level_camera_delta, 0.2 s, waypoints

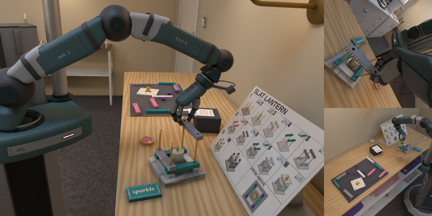R 95 381 797, -7 99 16, -89 0 -45, 17, tips 16 30 124, 22 61 125, 5 61 125. Base. Camera 545, 2 39 92, 100 -5 0

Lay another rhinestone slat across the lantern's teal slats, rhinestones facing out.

R500506500500500500485t502519494i499489496m500493497 B500500500
